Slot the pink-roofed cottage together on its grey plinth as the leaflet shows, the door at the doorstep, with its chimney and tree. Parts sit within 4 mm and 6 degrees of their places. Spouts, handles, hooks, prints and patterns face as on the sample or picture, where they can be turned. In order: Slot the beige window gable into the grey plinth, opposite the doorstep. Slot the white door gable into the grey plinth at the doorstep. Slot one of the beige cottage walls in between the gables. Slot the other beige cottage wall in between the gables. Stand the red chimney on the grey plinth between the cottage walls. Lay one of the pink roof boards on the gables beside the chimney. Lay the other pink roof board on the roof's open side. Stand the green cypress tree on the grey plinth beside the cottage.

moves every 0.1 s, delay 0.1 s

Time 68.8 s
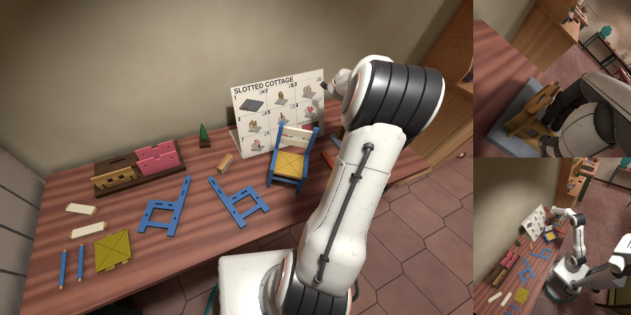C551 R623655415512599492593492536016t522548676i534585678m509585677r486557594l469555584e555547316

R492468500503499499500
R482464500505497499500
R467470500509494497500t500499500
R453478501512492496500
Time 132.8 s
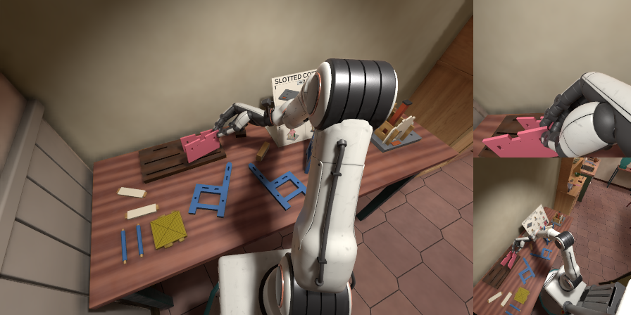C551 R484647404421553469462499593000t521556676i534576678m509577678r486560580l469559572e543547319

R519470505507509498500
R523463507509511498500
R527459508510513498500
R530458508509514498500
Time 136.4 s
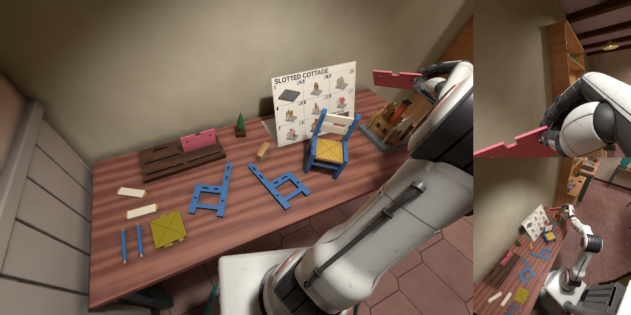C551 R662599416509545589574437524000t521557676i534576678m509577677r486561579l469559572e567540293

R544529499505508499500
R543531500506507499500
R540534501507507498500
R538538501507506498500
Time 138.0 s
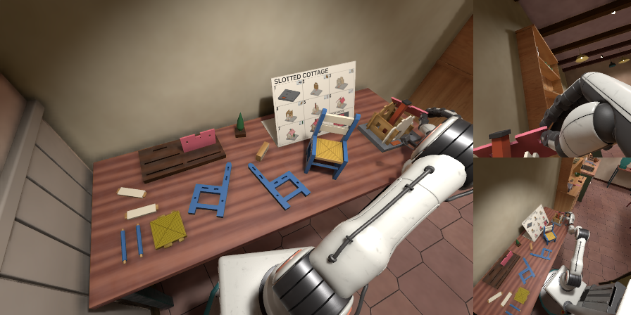C551 R689638418522527594573432502000t521556676i533575678m509576677r486561579l469559572e597572312

hold
hold
R498498499
hold
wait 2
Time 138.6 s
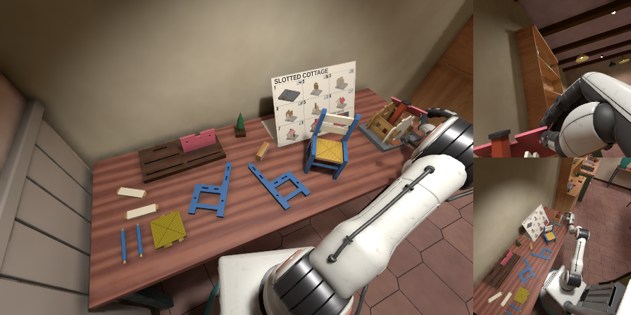C551 R689638418522527594573432503000t521556676i533575678m509576677r486561579l469559572e597572312

R498497500499501500500
R497495500497502500500
R496492500496504501500
R496492499496505501500
R495493499496504501500
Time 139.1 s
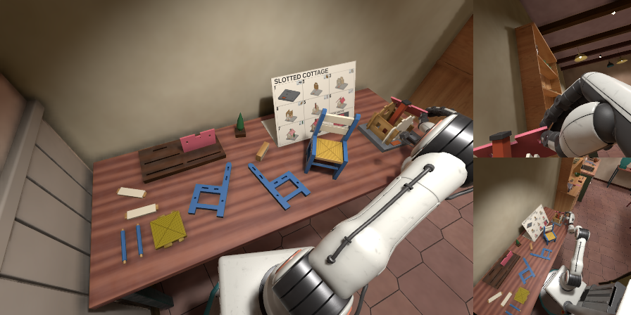C551 R688636418527532591574433502000t521556676i533575678m509576677r486561579l469559572e593567312

R497498499499503501500
R498502500501503501500
R499506500502503501500
R498504500503503501500
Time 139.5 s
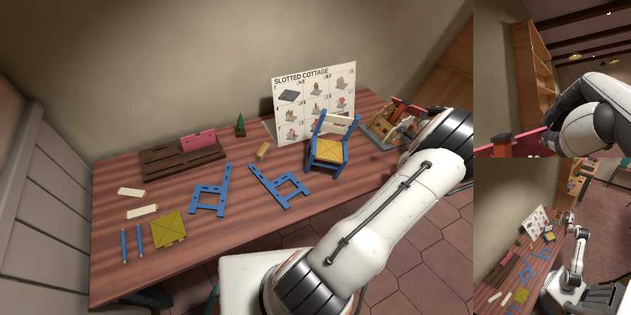C551 R688637418530533589575434499000t521556676i533575678m509576677r486561579l469559572e591566313

R499505500503503501500
R498505500503503500500
R498504500502502500500
R497503499
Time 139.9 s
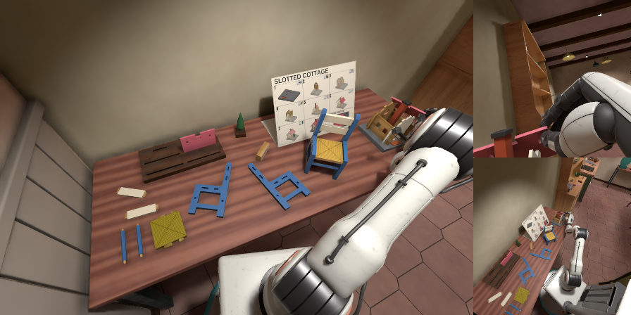C551 R687639419534530589576435494000t521556676i533575678m509576677r486561579l469559572e591568315

R497500498501500500500
R497500498
R498501499
R498501499
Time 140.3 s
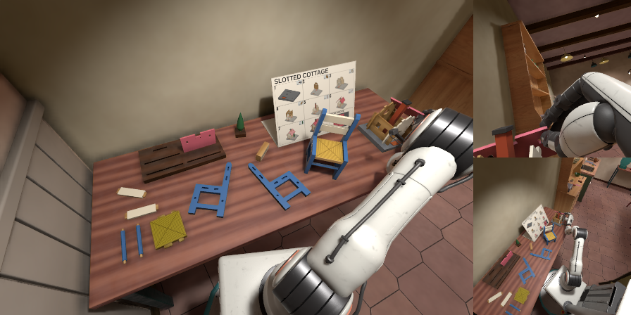C551 R687640418534530589576435493000t521556676i533575678m509576677r486561579l469559572e592569316

R497500499
R497499498
R498500498
R498500499500499500500
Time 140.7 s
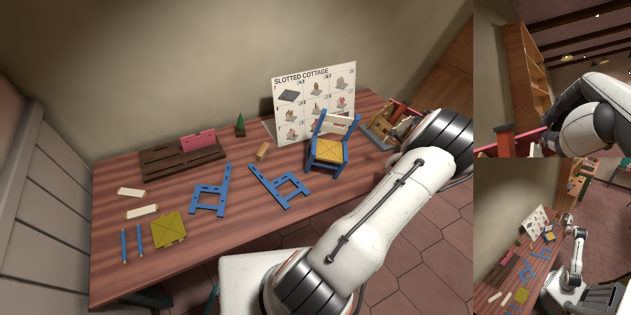C551 R686641418534530589576435493000t521556676i533575678m509576677r486561579l469559572e591569316

hold
hold
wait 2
R499500501
R498501501501501501500
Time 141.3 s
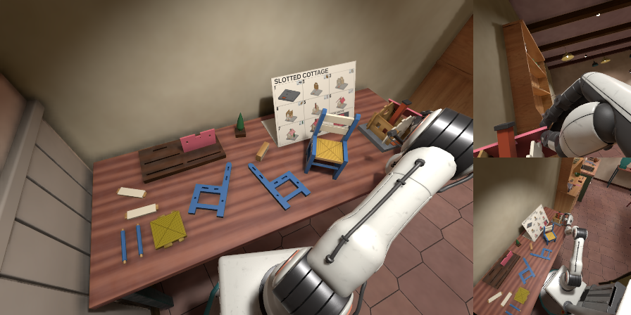C551 R686641419533530590576435494000t521556676i533575678m509576677r486561579l469559572e592569316

R497501500502503501500
R497501498503503501500
R497501499502502501500
R497502499502502501500
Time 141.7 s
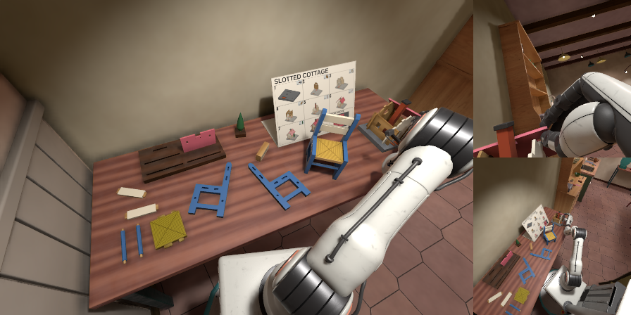C551 R685642418535528589577436489000t521556676i533575678m509576677r486561579l469559572e591570317

R496502499502502500500
R496503498502502500500
R496502497502502501500
R496503497502502501500
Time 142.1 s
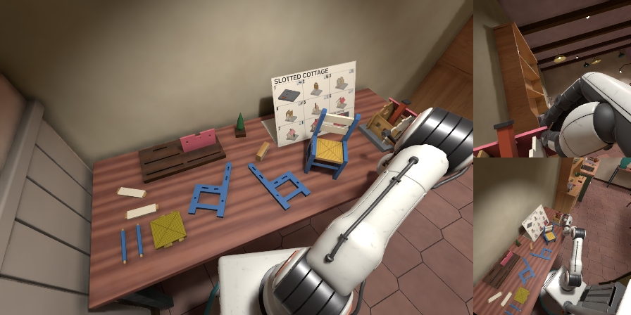C551 R684643418538526589576437486000t521556676i533576678m509576677r486561579l469559572e590570319

R497503497502502500500
R497502498502501500500t504514496i498490496m499497499
R498500498
R498500499501500500500
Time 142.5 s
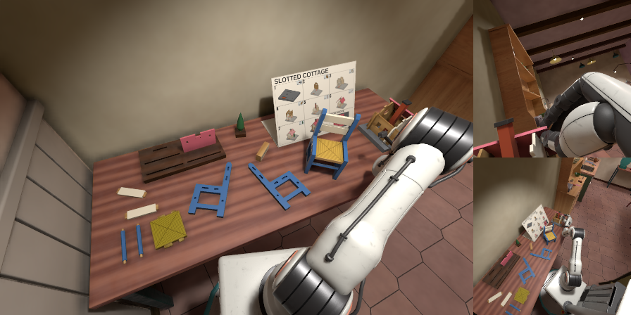C551 R683644417540524589577438482000t521556676i533576678m509576678r486561579l469559572e590571320

hold
R499499499
hold
Rt503512496
Rt502506498i499495498m500498499
